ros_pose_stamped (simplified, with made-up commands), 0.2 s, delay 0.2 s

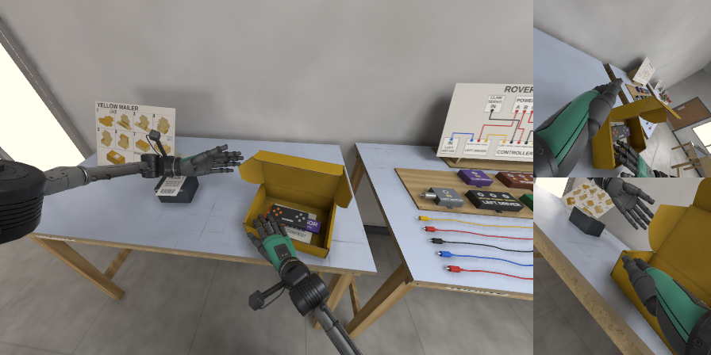R 429 65 789, 35 28 -89, 80 40 44, 29, tips 56 104 74, 26 142 98, 4 153 102, -18 148 92, -39 121 87. L 560 204 987, -41 -91 -8, -91 40 11, 29, tips 55 -104 75, 26 -141 100, 4 -153 102, -17 -145 97, -40 -123 85. Base. Head 8 35. Camera 123 12 1345, 76 11 -64, 14 -99 -1
right_pose: {position: {x: 0.4293, y: 0.0648, z: 0.7892}, orientation: {x: 0.502, y: 0.833, z: 0.217, w: 0.081}}
right_gripper: {position: 0.0286}
right_thumb: {thumb_x: 0.0558, thumb_y: 0.1040, thumb_z: 0.0740}
right_index: {index_x: 0.0265, index_y: 0.1417, index_z: 0.0981}
right_middle: {middle_x: 0.0044, middle_y: 0.1534, middle_z: 0.1019}
right_ring: {ring_x: -0.0183, ring_y: 0.1479, ring_z: 0.0922}
right_little: {little_x: -0.0393, little_y: 0.1209, little_z: 0.0873}
left_pose: {position: {x: 0.5599, y: 0.2044, z: 0.9870}, orientation: {x: 0.433, y: -0.592, z: 0.337, w: 0.590}}
left_gripper: {position: 0.0286}
left_thumb: {thumb_x: 0.0552, thumb_y: -0.1037, thumb_z: 0.0746}
left_index: {index_x: 0.0265, index_y: -0.1412, index_z: 0.1000}
left_middle: {middle_x: 0.0042, middle_y: -0.1533, middle_z: 0.1022}
left_ring: {ring_x: -0.0174, ring_y: -0.1446, ring_z: 0.0975}
left_little: {little_x: -0.0396, little_y: -0.1228, little_z: 0.0849}
base: {forward: 0.0000, left: 0.0000, turn_left: 0.000}
head: {pan: 0.141, tilt: 0.612}

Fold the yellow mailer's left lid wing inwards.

right_pose: {position: {x: 0.4280, y: 0.0639, z: 0.7719}, orientation: {x: 0.502, y: 0.839, z: 0.202, w: 0.062}}
right_gripper: {position: 0.0260}
right_index: {index_x: 0.0277, index_y: 0.1362, index_z: 0.1043}
right_middle: {middle_x: 0.0044, middle_y: 0.1524, middle_z: 0.1027}
right_ring: {ring_x: -0.0176, ring_y: 0.1439, ring_z: 0.0980}
right_little: {little_x: -0.0404, little_y: 0.1234, little_z: 0.0839}
left_pose: {position: {x: 0.4962, y: 0.1523, z: 0.9854}, orientation: {x: 0.466, y: -0.565, z: 0.369, w: 0.572}}
left_gripper: {position: 0.0290}
left_thumb: {thumb_x: 0.0553, thumb_y: -0.1033, thumb_z: 0.0750}
left_index: {index_x: 0.0267, index_y: -0.1437, index_z: 0.0962}
left_middle: {middle_x: 0.0043, middle_y: -0.1533, middle_z: 0.1022}
left_ring: {ring_x: -0.0177, ring_y: -0.1448, ring_z: 0.0977}
left_little: {little_x: -0.0396, little_y: -0.1226, little_z: 0.0856}
